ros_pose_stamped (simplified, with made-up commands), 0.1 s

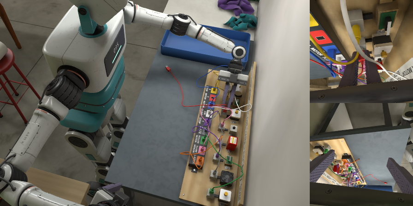R 354 -459 221, 19 54 -82, -94 34 0, 128. L 615 109 61, -1 -71 -70, 100 -1 0, 15. Base. Camera 484 -726 1124, -15 58 -80, 97 26 1
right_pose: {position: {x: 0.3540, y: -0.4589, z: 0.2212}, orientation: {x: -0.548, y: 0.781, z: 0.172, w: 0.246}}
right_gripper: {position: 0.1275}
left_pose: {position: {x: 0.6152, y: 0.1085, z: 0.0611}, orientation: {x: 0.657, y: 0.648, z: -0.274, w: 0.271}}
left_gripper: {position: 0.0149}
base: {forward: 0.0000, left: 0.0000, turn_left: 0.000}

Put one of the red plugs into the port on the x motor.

right_pose: {position: {x: 0.3544, y: -0.4588, z: 0.2210}, orientation: {x: -0.548, y: 0.781, z: 0.172, w: 0.245}}
right_gripper: {position: 0.1280}
left_pose: {position: {x: 0.6142, y: 0.1122, z: 0.0463}, orientation: {x: 0.659, y: 0.652, z: -0.268, w: 0.260}}
left_gripper: {position: 0.0000}
base: {forward: -0.0001, left: 0.0000, turn_left: 0.000}
